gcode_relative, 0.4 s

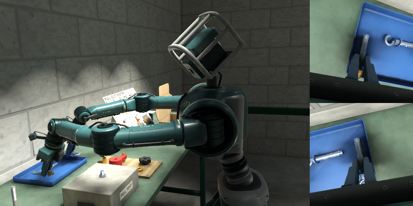R 684 -128 49, 41 -7 -91, -16 -99 0, 12. L 683 91 50, 40 -8 -91, -13 -99 3, 11. Base. Camera 77 1103 509, 15 -97 -18, -99 -15 -4

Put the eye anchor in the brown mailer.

T1 G91 G1 X-61.5 Y-57.6 Z17.9 A-0.9 B0.9 C-0.4 S0.3
T2 G91 G1 X-23.2 Y19.4 Z80.6 A0.6 B1.4 C0.5 S0.0
